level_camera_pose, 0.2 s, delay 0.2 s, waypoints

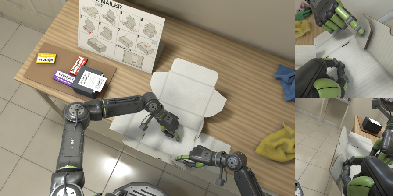R 185 1227 178, -29 94 -16, -83 -17 53, 0, tips 33 78 95, 29 109 122, 5 40 64, -10 38 58, -22 38 54. L 87 1247 327, -6 99 -9, -91 -2 42, 0, tips 32 -78 95, 29 -110 122, 5 -40 64, -10 -37 59, -22 -37 55. Base. Camera 2058, 0 93 37, 100 0 0
R546807294471594484417483553000t500500500i500500500m500500500r500500500l500500500 L522812332494599491409498542000t500500500i500500500m500500500r500500500l500500500 B500500500

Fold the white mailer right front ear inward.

R549803294471595485417483553000r500500501 L521814331492599492409495541000t500499500i499503501
